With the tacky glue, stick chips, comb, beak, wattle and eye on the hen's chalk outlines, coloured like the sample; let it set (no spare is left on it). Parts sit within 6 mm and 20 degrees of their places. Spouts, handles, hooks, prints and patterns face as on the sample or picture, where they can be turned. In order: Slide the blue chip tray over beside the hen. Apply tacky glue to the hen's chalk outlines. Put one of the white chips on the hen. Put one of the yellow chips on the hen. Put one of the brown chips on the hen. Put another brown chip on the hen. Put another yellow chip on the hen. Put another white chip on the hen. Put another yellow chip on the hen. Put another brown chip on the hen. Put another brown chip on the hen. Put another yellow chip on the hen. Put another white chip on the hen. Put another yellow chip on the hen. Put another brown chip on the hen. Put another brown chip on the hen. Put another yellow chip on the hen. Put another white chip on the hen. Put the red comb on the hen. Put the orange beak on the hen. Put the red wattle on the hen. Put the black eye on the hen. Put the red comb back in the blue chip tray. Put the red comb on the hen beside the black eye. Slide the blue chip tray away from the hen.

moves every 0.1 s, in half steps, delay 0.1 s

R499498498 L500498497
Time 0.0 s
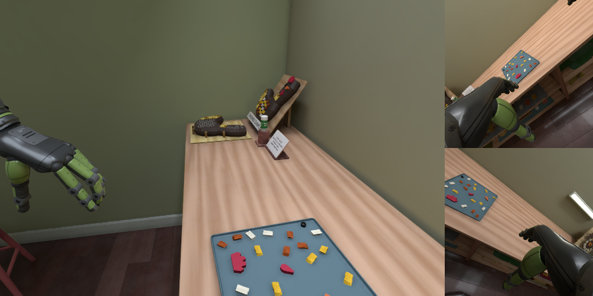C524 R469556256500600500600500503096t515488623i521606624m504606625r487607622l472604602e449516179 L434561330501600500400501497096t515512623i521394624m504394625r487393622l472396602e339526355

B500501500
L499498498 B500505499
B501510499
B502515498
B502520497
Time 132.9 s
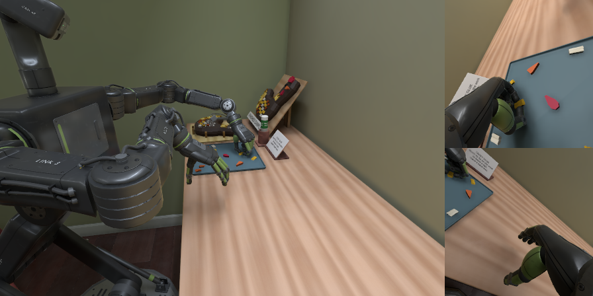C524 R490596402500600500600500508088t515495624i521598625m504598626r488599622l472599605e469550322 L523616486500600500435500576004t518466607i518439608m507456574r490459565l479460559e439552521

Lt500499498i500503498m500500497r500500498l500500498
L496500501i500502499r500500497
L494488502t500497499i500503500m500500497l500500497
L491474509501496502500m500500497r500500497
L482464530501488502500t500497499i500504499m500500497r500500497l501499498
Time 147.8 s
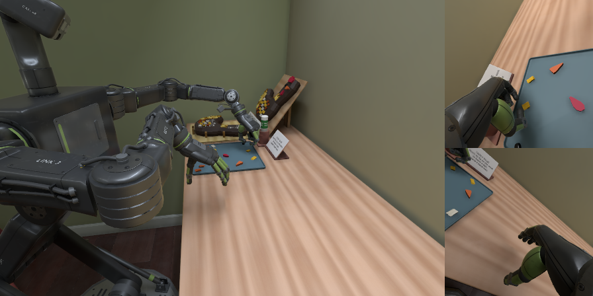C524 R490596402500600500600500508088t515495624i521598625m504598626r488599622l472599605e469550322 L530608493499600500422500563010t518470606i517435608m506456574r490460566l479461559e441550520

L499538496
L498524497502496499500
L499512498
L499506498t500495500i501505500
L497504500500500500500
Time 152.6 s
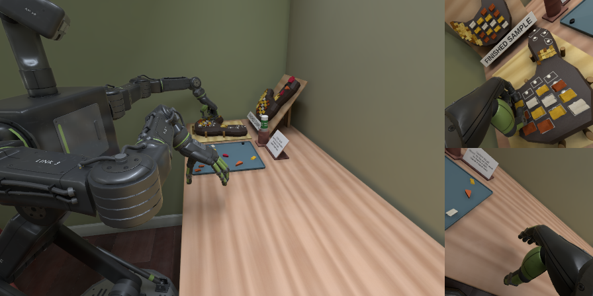C524 R490596402500600500600500508088t515495624i521598625m504598626r488599622l472599605e469551322 L481603575485599498402484487006t518468606i519440607m506455565r490459557l478459552e407547529

L499496498
L499484496500502500500i499497501
L501472487500508500500t500501500i499496501
L499474461500522500500m500501504r500500503l500501502
L498482432500540500500m500500506r500501504l501503503
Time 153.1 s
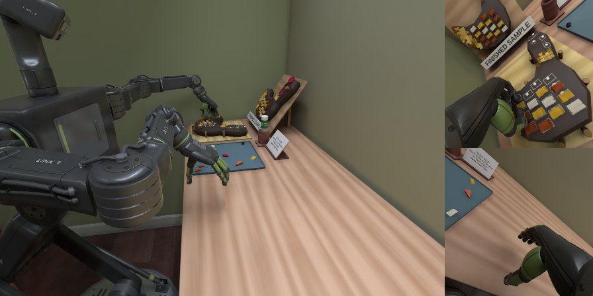C524 R490596402500600500600500508088t515495624i521598625m504598626r488599622l472599605e469551322 L482600571484599500401484495009t518470606i518436608m506456565r490459558l478459552e405547529

L498490405497558500500m500500506l500502505
L502496386496572498500m500500505
L500498377497578500500t499500500m500501504r500500502l500500503
L499498375497580500500r500500502l501499503
Re500500503 L499500375494578499500r500500502l501500502e510508500
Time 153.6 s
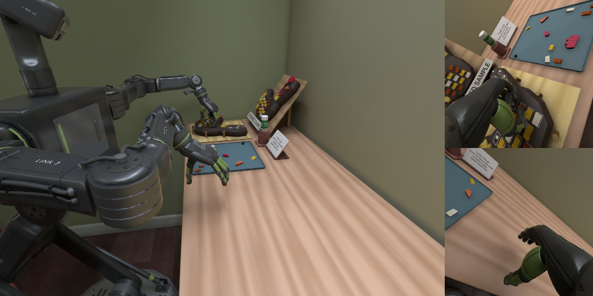C524 R490596402500600500600500508088t515495624i521598625m504598626r488599622l472599605e469551322 L482599542489599509419485557009t517470606i518435608m507457574r490460563l478461558e401547529

L500504377496578501500r500500502
L500508387496572501500r500500502
L498512401496562501500r500500502
L499510420497550500500
L498508440497540500500
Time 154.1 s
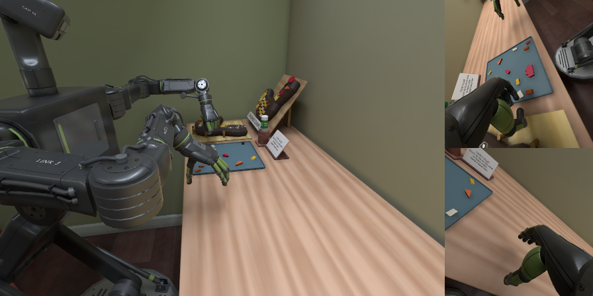C524 R490596402500600500600500508088t515495624i521598625m504598626r488599622l472599605e469551322 L483601514496599513468487594009t517470606i518435608m506457574r490460566l479461559e407548529

L498506460497526500500
L499502474498516501500
L498498487
hold
hold
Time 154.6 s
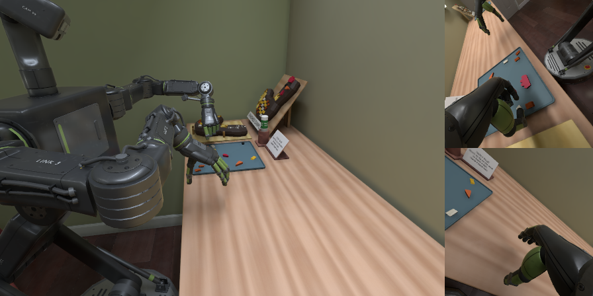C524 R490596402500600500600500508088t515495624i521598625m504598626r488599622l472599605e469551322 L483603508497599512481488597009t517470606i518435608m506457574r490460566l479461559e410548529

hold
hold
L498514497500506500500
L495534496500512500500
L495546496502514499500
L495548496500514497500
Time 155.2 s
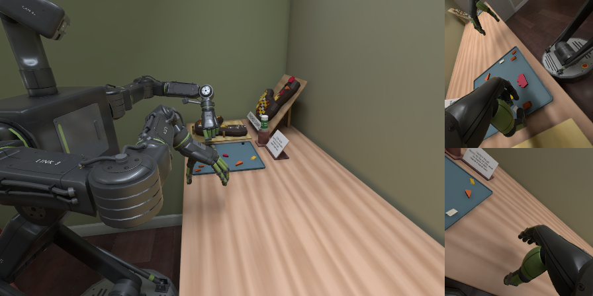C524 R490596402500600500600500508088t515495624i521598625m504598626r488599622l472599605e469551322 L483609508498599513488487598009t517470606i518435608m507457574r490460566l479461559e412548529

L496538498
L496526498500504500500
L498514497
L499506498t500495500i500505500
hold
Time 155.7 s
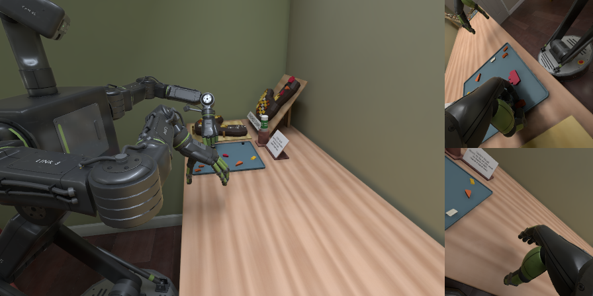C524 R490596402500600500600500508088t515495624i521598625m504598626r488599622l472599605e469551322 L483616507499599513492487599008t517470606i518436608m507457574r490460566l479461559e414548528

L497504500i500505500
Li500505500
Lt500503500i500501500
L498504501t501500499i501502499m500500499r500500499l500500499
L498502501i501502498m500500497r500500497l500500497
L498486504500498500500t500497499i500503499l501500497
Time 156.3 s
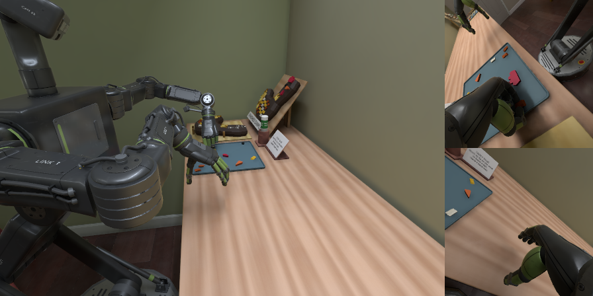C524 R490596402500600500600500508088t515495624i521598625m504598626r488599622l472599605e469551322 L483616507499599512492488599003t518467605i519441607m507457573r490460565l479461559e414548528

L497468507500492500500m500500497r500500497
L502444520502474499500t500497499m500500497r500500497l501499498
L505428538503456500500i501504499m500500497l500500498
L506430557503440500500m500500497r500500497l500500498e465502503
L509442570503428500500t500496499m500500497l500499498e465504503
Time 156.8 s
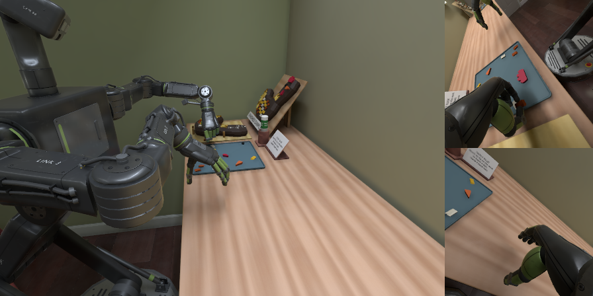C524 R490596402500600500600500508088t515495624i521598625m504598626r488599622l472599605e469551322 L483606512497599512474487596003t518467606i518441608m507457569r491460561l479461555e409547529

L508464573502422499500e467502502
L509486575504420499500t500496498m500499498r499499498e468498501
L509496575504422499500e476498500
L508496573503422500500m500499499l500499499e483498500
L507498571503424500500e488498501
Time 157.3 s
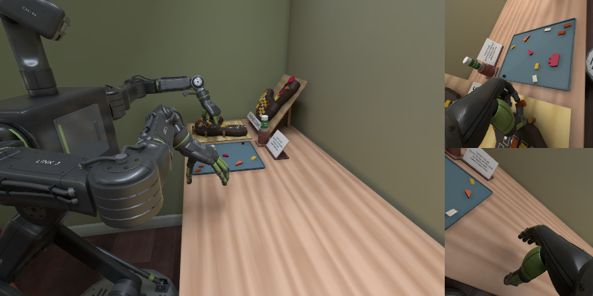C524 R490596402500600500600500508088t515495624i521598625m504598626r488599622l472599605e469551322 L485598535488599507414486549003t518466606i519441608m507456565r490459558l479459553e400548529

L507498569503428500500m500500499r500498499e496498501
L508498559503438500500
L505498545502450499500
L504502529502466499500
L499504516503480500500
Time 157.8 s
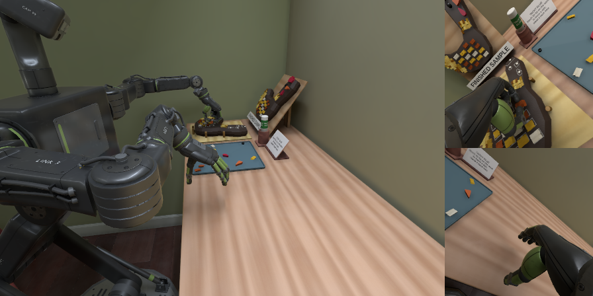C524 R490596402500600500600500508088t515495624i521598625m504598626r488599622l472599605e469551322 L487598551485599499401485493003t518466606i519441608m507456564r490458557l479459552e400547529

L499502506
hold
hold
L499510496
L500522497498500501500
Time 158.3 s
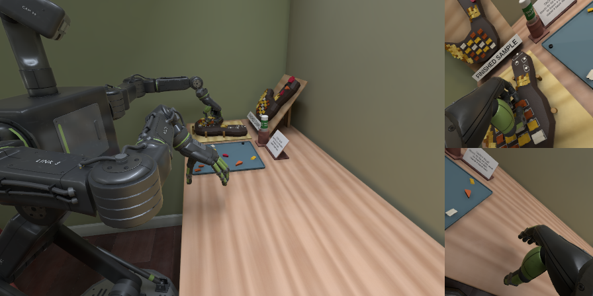C524 R490596402500600500600500508088t515495624i521598625m504598626r488599622l472599605e469551322 L487599552485599499402485487003t518466606i519441608m507456564r490458557l479459552e400547529

L500520497
L499510498t500497499
L498502497t500499500i500501500
Lt500501500i500499500
Lt500503500i500497500
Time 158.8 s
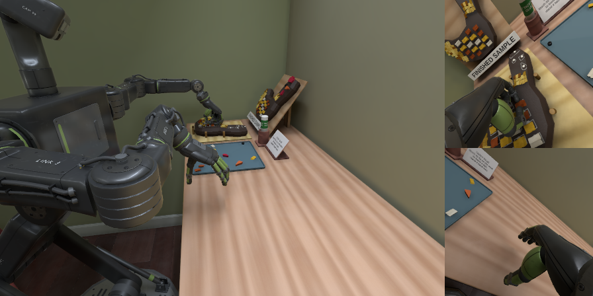C524 R490596402500600500600500508088t515495624i521598625m504598626r488599622l472599605e469551322 L488603552484599498402484487003t517467606i519441608m507456564r490458557l479459552e401547529

hold
Lt500501500
L499496498
L499486496500502500500
L499476488499506498500t500502500i499496501
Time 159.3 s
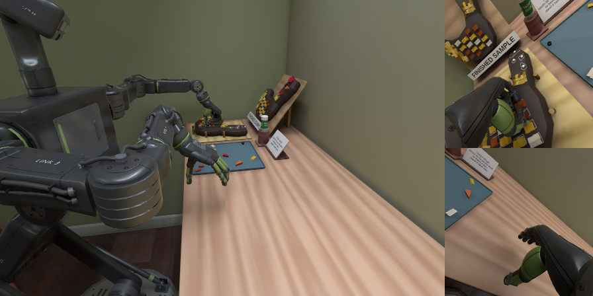C524 R490596402500600500600500508088t515495624i521598625m504598626r488599622l472599605e469551322 L488603552484599498402484487007t517469606i519439608m507456564r490458557l479459552e401547529

L496476464499518496500i499497500m500501504r500500502l500501502
L494482433501532494500m500500506r500500504l500502503
L493490404500546493500m500501507l501502503
L490496387496556491500m500500506r500502506l501502503e477508499
L490500379496560491500l501501503e484510499
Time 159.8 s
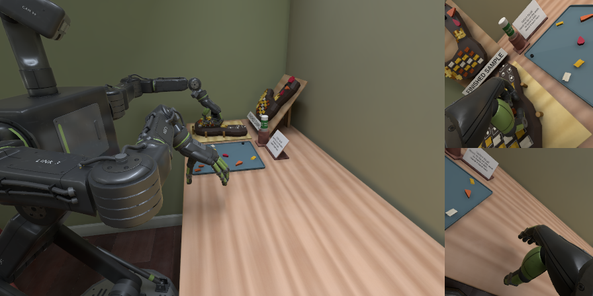C524 R490596402500600500600500508088t515495624i521598625m504598626r488599622l472599605e469551322 L487599536489599502402489516010t517471606i518436608m507457571r490458561l479461555e395547528

L489502378495560489500l500500502e493508500
L489504378491562491500r500500502l500500502e503508498
L489504378491562491500m500500501r500500501e517508500
L490504379491562494500e527506503
L490504379491560494500l500499501
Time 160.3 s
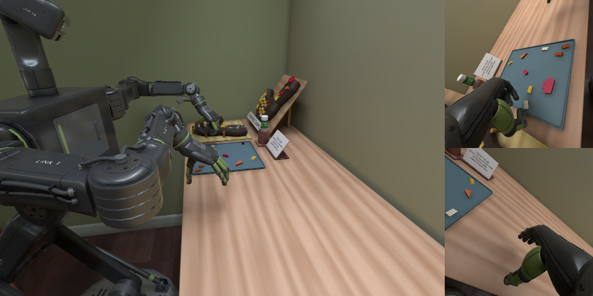C524 R490596402500600500600500508088t515495624i521598625m504598626r488599622l472599605e469551322 L485600503499600501426499568010t517471606i518436608m507457574r490460566l479462559e397549528

L490504379489560495500
L492504383489560495500
L492504393489556495500
L492502407490548497500
L492502424492538499500
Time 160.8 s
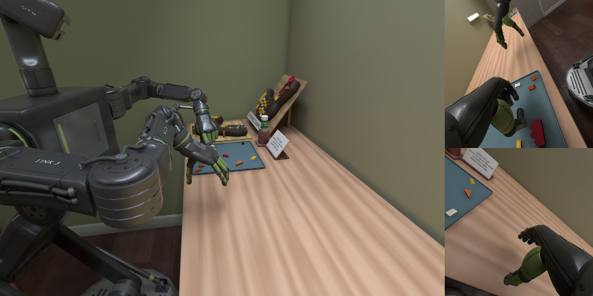C524 R490596402500600500600500508088t515495624i521598625m504598626r488599622l472599605e469551322 L483602471502600492473508596010t517471606i518436608m507457574r490460566l479461559e413548528

L494502440494530499500
L495500459497520500500
L497498475497512500500
L496498488
L498498497
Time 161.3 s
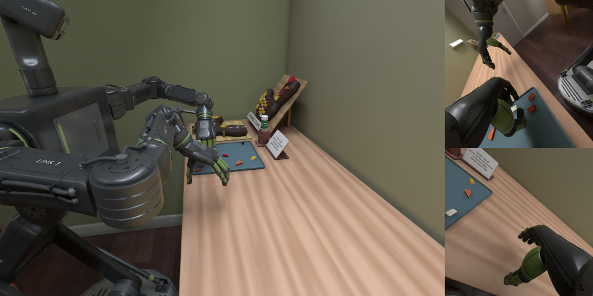C524 R491596402500600500600500508088t515495624i521598625m504598626r488599622l472599605e469551322 L482603459501599488494512599010t517471606i518436608m507457574r490460566l479461559e421548527

hold
hold
L496514498
L493534497
L492546499
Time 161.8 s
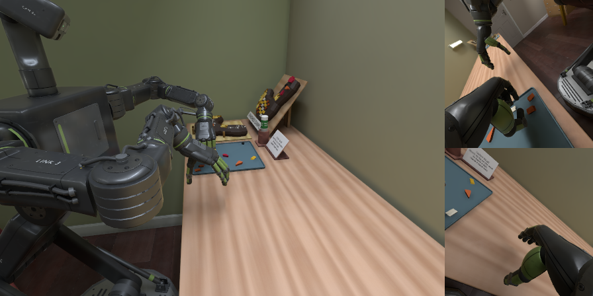C524 R490596402500600500600500508088t515495624i521598625m504598626r488599622l472599605e469551322 L482605459501599488494512599010t517471606i518436608m507457574r490460566l479461559e421548527

L493548500
L494538499
L496526498
L498516497
L499508498t500495500i500505500
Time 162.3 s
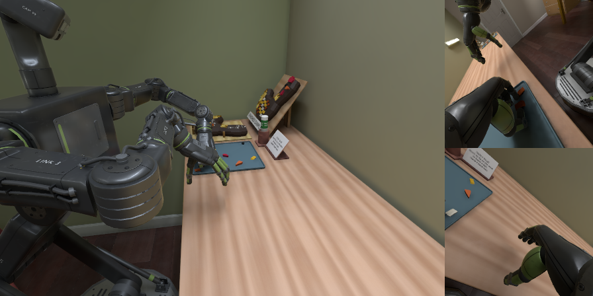C524 R490596402500600500600500508088t515495624i521598625m504598626r488599622l472599605e469551322 L481616459501599488494512599010t518470606i518436608m507457574r490460566l479461559e423550527

hold
L497502500501500502500i501505500
Li501505500
Lt500502501i500502499
Lt501500499i501504497m500500497r500500497l500500498
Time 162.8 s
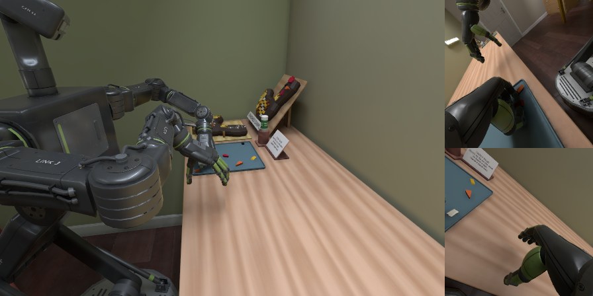C524 R490596402500600500600500508088t515495624i521598625m504598626r488599622l472599605e469551322 L481616459500599488494512599003t517466606i518441609m507457574r490460566l479461559e423550527

L497500500l501500497
L497488500500498500500t501497499i501504498m500500497r500500497
L499476506500496500500i500504499m500500497r500500497l501499498
L501472526502486499500m500500497r500500497l500500498
L503474552504474499500m500500497l500500498
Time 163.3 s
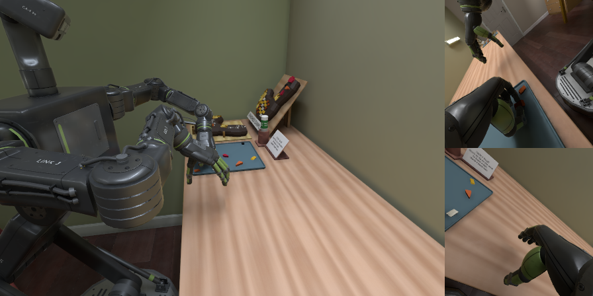C524 R491596402500600500600500508088t515495624i521598625m504598626r488599622l472599605e469551322 L481614461501599488491512599003t518467606i518441608m507456570r490460562l479460556e422549527

L504474581507462503500m500500497r500500497l500500498
Re500500503 L508472600510452503500e424500508
L508470607510448503500m500500497r500499498l500499498e425502502
L509470609510448503500e436504497
L510470611510448503500
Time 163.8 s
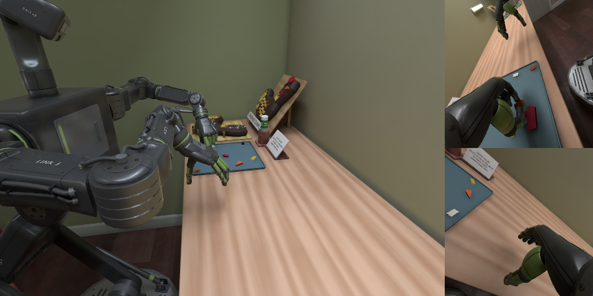C524 R490596402500600500600500508088t515495624i521598625m504598626r488599622l472599605e469550322 L483606489502600496448504585003t518466606i518441608m507456565r490459558l478459553e401549529

L510470611509446506500m500499499r499499499l500499499
L509470612507446507500
L510472613507448507500
L510478613507448507500
L512482612507446507500e504498502
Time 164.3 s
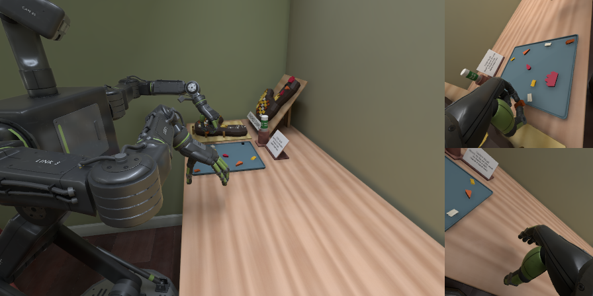C524 R490596402500600500600500508088t515495624i521598625m504598626r488599622l472599605e469550322 L486599518496600501415496553003t518466606i518441608m507455564r490458557l478458552e395548528

L512490612507446510500e514500502
L512494612506446508500e524498503
L510498603506450508500e528498502
L508498590505458507500
L506498574503466505500
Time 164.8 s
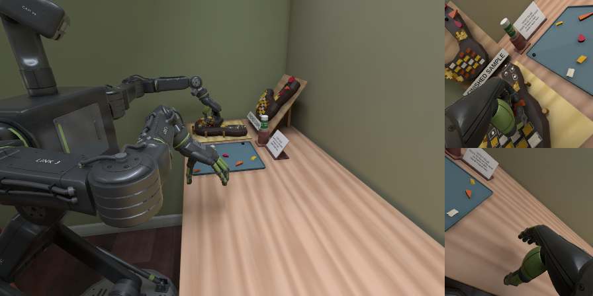C524 R490596402500600500600500508088t515495624i521598625m504598626r488599622l472599605e469550322 L488598548487599500401487506003t518466606i518441608m507455564r490458557l478458552e399547529

L505500555503474505500
L503502535502482503500
L502500520501490502500
L501498509
hold
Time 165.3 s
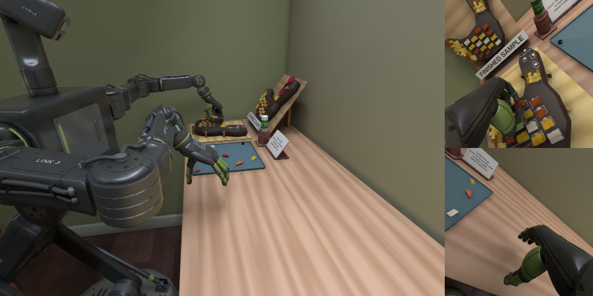C524 R490596402500600500600500508088t515495624i521598625m504598626r488599622l472599605e469550322 L489599560484599498402484488003t518466606i518441608m507455564r490458557l478458552e405547529

hold
hold
L499512498502498499500
L499524498
L499520498
L499512498t499498499i500503499
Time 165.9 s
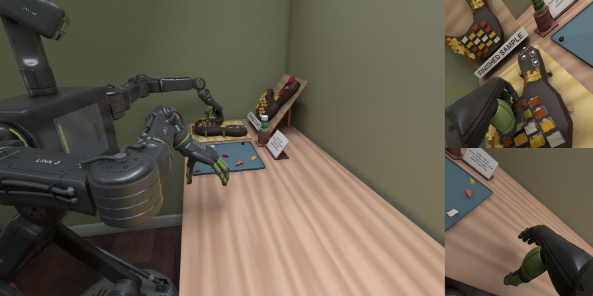C524 R490596402500600500600500508088t515495624i521598625m504598626r488599622l472599605e469550322 L489602560484599498402484487003t518466606i518441608m507455564r490458557l478458552e405547529

Lt500499500i500501500
Lt500501500i500499500
Lt500503501i499497500
hold
Lt500502500
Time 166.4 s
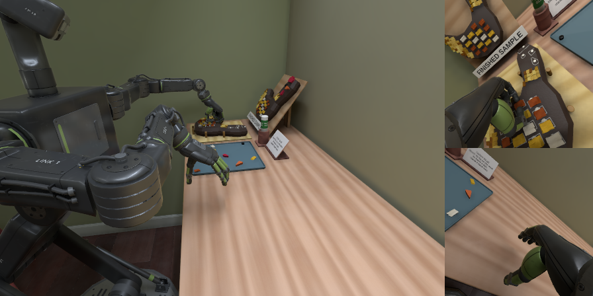C524 R490596402500600500600500508088t515495624i521598625m504598626r488599622l472599605e469550322 L489603560485599498402485487006t518468606i518440607m507455564r490458557l478458552e405547529

L498498497
L499486496
L499474488t500503500i499496501
L500474466t500501500m500501503r500500502l500501502
L500482438i500498500m500500506l500502504
